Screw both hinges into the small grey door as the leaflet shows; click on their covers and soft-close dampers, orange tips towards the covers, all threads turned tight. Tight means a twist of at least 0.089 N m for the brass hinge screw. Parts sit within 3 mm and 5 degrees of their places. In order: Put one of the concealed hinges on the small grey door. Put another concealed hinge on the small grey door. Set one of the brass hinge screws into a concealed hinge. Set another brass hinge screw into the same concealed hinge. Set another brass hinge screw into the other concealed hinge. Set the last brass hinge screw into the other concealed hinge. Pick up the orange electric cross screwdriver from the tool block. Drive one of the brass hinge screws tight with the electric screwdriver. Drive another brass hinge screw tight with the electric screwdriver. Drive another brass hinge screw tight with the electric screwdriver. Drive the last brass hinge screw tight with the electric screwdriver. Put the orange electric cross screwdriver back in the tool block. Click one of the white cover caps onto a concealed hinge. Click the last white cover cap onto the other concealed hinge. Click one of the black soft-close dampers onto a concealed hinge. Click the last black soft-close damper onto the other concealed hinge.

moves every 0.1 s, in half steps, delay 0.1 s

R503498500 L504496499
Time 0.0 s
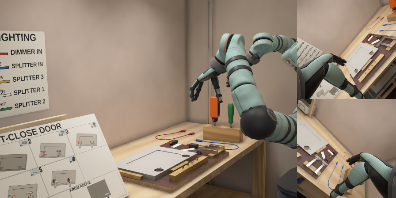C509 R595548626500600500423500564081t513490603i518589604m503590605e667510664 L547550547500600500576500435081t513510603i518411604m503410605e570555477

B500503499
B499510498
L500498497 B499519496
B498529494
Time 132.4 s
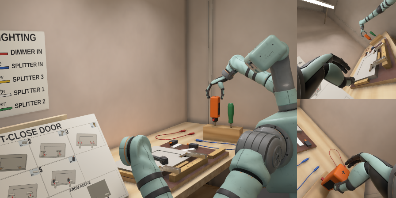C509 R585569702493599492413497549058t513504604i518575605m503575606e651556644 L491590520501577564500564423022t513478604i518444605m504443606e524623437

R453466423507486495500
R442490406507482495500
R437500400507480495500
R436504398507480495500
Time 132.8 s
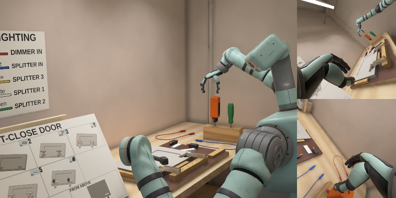C509 R575562687497600496408498539058t513504604i518575605m503575606e651552643 L491590520501577564500564423022t513478604i518444605m504443606e525622437

R438518402504484495500
R443536405500488497500
R445552411500494500500
R451560420
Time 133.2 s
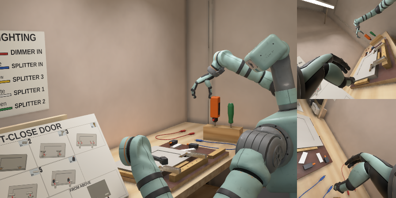C509 R561566666501600500404500528058t513504604i518575605m503575606e648553644 L491590520501577564500564423022t513478604i518444605m504443606e524622437

R456558426
R459552431e472514505
R465546439e473512504
R469538449e471512503
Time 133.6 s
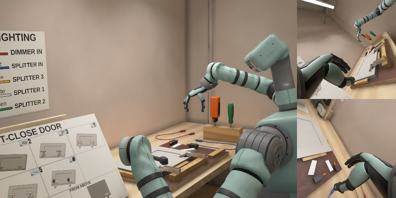C509 R550581648501600501404500528058t513504604i518575605m503575606e642557645 L491590520501577564500564423022t513478604i518444605m504443606e524623437

R475532457
R480526465
R486518473
R492512481
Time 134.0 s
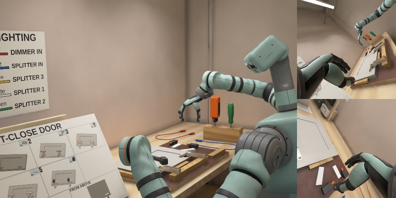C509 R544588639501600500404500528058t513504604i518575605m503575606e637559646 L491590520501577564500564423022t513478604i518444605m504443606e524623437

R498506490
R499500496
hold
R503496500
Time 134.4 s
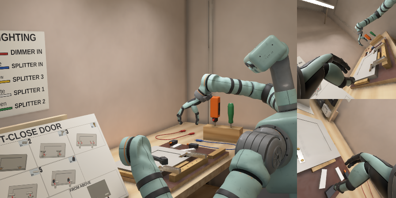C509 R543589637500600500404500528058t513504604i518575605m503575606e636560646 L491590520501577564500564423022t513478604i518444605m504443606e524623437

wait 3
R503498500
hold
R503496500
hold
hold
R504504499500512500500t500506500i500495500m500494500 L493488500500506500500
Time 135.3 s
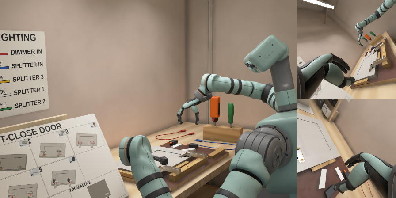C509 R543589637500600500404500528058t513504604i518575605m503575606e637560646 L491590520501577564500564423022t513478604i518444605m504443606e524623437

R506512498500526500500t500511500i500489500m500489500 L481478504500514500500
R505520497500540500500t500512500i500489500m500488500 L469474505500522500500
R507526495501552502500t500504500i500498500m500499500 L463478506500524500500
R508532494501560502500t501514498i500492499m500495499 L469496505501516502500
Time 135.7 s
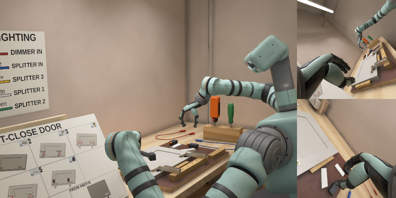C509 R544594637500600500416500554038t513515605i518565606m503564606e635559645 L485586521511577563489564424022t513478604i518444605m504443606e515616440

R509536496500562500500t500502500i500497500m500497500 L480514502501508502500
R509534496500560500500t500507499i500493499m500495499 L488520501
R507534495501552502500t499497501i500501500m500499500 L496516501
R507536495501542502500i500501500 L500508500498500501500
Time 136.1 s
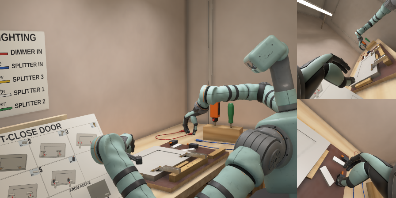C509 R545601636500600500444500583028t513520604i518560605m503561605e630558645 L481590522513576563486565425022t513478604i518444605m504443606e515616442

R506534498500534500500
R504530499500520500500t500498500
R503524498
R503514498
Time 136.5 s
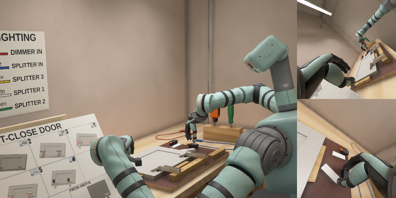C509 R545610636499600501462499592032t513517605i518561605m503562605e624560644 L481591522512577563485564425022t513478604i518444605m504443606e515617442

hold
hold
hold
R502512499500502500500
R502526499
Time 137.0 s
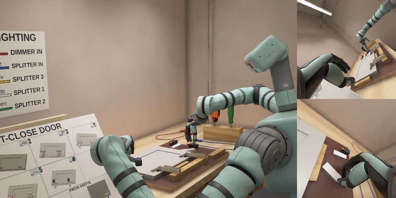C509 R546611636499600501462499592032t513517605i518561605m503562605e624560644 L481590522512577563485564425022t513478604i518444605m504443606e515617442

R502530499
R503528498
R503520498
R502514499
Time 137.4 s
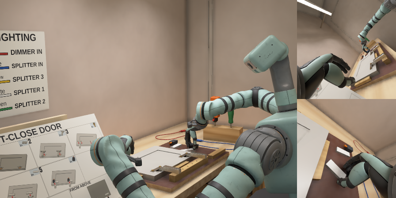C509 R545617636500600501463499593032t513517605i518561605m503562605e623564644 L481591522512577563485564425022t513478604i518444605m504443606e515617442

R502506499
hold
hold
R503498500t500503500i500498500m500497500
Rt500505500i500496500m500495500
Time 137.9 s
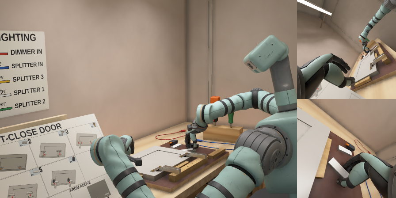C509 R545619636500600501462499593032t513517605i518561605m503562605e623565645 L481590522512577563485564425022t513478604i518444605m504443606e515617442

Ri500496500m500495500
Rt500505500i500496500m500495500
Rt500505500i500496500m500495500
Rt500505500i500496500m500495500
